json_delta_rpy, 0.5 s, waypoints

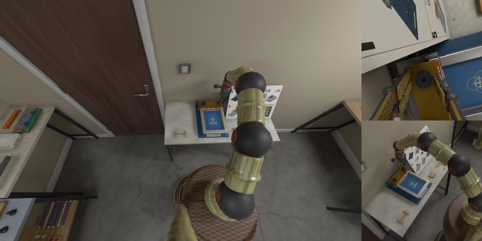R 762 -118 977, 1 1 -100, -99 15 0, 47. Base. Camera 49 193 1895, 48 2 -88, 5 -100 0

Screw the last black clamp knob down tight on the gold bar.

{"arm": {"position": {"x": -0.4, "y": 0.2, "z": 0.0}, "rotation": {"roll": -0.6, "pitch": -0.2, "yaw": 62.8}}, "base": {"forward": 0.1, "left": 0.5, "turn_left": 0.0}}
